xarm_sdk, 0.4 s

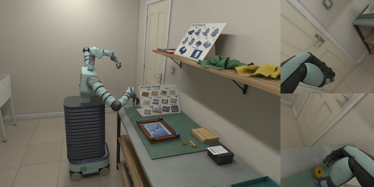R 496 -174 870, 0 0 -100, 87 50 0, 36, tips 12 15 105, 20 63 106, 5 63 105. L 411 362 1155, 1 0 -100, -100 3 -1, 0, tips 12 -36 104, 20 -41 105, 6 -43 105. Base. Camera -50 -1943 1635, 30 90 -33, 95 -30 5
right.set_servo_cartesian([495.8, -173.5, 870.3, -179.8, 0.0, 119.8])
right.set_gripper_position(378)
right.move_thumb(12.4, 14.8, 104.9)
right.move_index(19.6, 63.1, 105.7)
right.move_middle(5.2, 63.3, 105.2)
left.set_servo_cartesian([410.7, 362.3, 1155.1, -179.6, -0.1, -91.8])
left.set_gripper_position(0)
left.move_thumb(11.7, -35.9, 103.9)
left.move_index(19.9, -41.5, 105.4)
left.move_middle(5.5, -43.4, 104.8)
base.move(0.0, 0.0, 0.0)

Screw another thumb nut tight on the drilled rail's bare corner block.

right.set_servo_cartesian([495.7, -173.7, 850.9, -179.9, 0.1, 119.7])
right.set_gripper_position(375)
right.move_thumb(12.5, 14.5, 104.9)
right.move_index(19.6, 63.2, 105.7)
right.move_middle(5.2, 63.4, 105.1)
left.set_servo_cartesian([410.5, 362.3, 1155.2, -179.6, 0.0, -91.8])
left.move_thumb(12.1, -38.6, 102.9)
left.move_index(19.4, -39.8, 105.1)
left.move_middle(5.6, -41.4, 104.2)
base.move(0.0, 0.1, 0.0)
